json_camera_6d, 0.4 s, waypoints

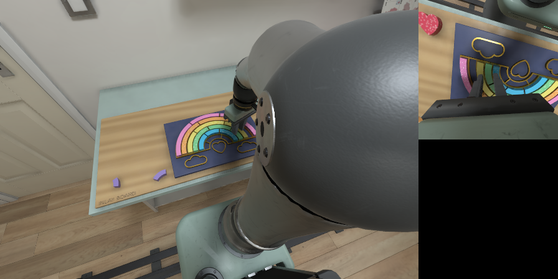R 103 -38 599, 0 57 82, -80 49 -34, 23. Base. Head -17 55. Camera 1333, 0 -57 -82
{"arm": {"position": [0.103, -0.038, 0.599], "rotation": [0.601, 0.657, -0.455, -0.799, 0.493, -0.344], "gripper": 0.023}, "base": [0.000, 0.000, 0.000], "head": [-0.301, 0.963]}

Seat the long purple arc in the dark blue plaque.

{"arm": {"position": [0.247, -0.051, 0.594], "rotation": [0.372, 0.763, -0.529, -0.928, 0.307, -0.210], "gripper": 0.038}, "base": [0.000, 0.000, 0.000], "head": [-0.302, 0.963]}
